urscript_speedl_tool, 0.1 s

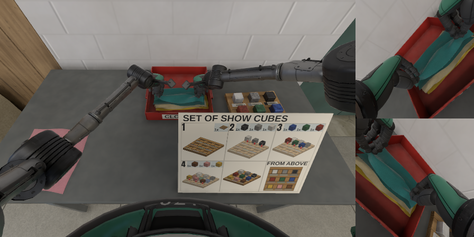R 94 558 528, 2 100 3, -26 -2 97, 0, tips 14 43 125, 22 50 125, 4 50 126, -13 47 121, -28 49 109. L -84 553 527, -1 100 2, -25 2 -97, 0, tips 15 -41 124, 21 -54 125, 4 -51 125, -13 -48 122, -28 -49 109. Base. Head 0 54. Camera 622, 0 82 58, 100 0 0

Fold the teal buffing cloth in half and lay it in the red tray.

speedl(in_tool([-0.002, 0.018, 0.021, 0.00, 0.00, 0.00]), a=5) # right
rq_move(253) # right
set_thumb([0.000, 0.000, 0.000]) # right
set_index([0.000, 0.000, 0.000]) # right
set_middle([0.000, 0.000, 0.000]) # right
set_ring([0.000, 0.000, 0.000]) # right
set_little([0.000, 0.000, 0.000]) # right
speedl(in_tool([-0.009, -0.010, 0.025, 0.00, 0.00, 0.00]), a=5) # left
rq_move(254) # left
set_thumb([0.000, 0.000, 0.000]) # left
set_index([0.000, 0.000, 0.000]) # left
set_middle([0.000, 0.000, 0.000]) # left
set_ring([0.000, 0.000, 0.000]) # left
set_little([0.000, 0.000, 0.000]) # left
set_base([0.000, 0.000, 0.00])
set_head([0.00, 0.00])
